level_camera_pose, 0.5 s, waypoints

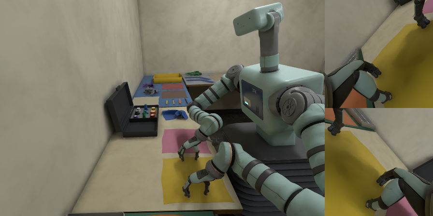R 105 529 654, 0 100 0, -100 0 1, 49, tips 13 8 105, 17 70 106, 4 70 105. L 104 528 459, 0 100 0, 100 0 -1, 50, tips 13 -8 105, 18 -70 105, 4 -71 105. Base. Camera 548, -2 38 93, 100 4 0
R526632413500600500400500501049t500500500i500500500m500500500 L526632365500600500600500499050t500500500i500500500m500500500 B500500500

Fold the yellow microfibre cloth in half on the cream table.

R526633414500600500400500501049 L526634365500600500600500499050m500501501
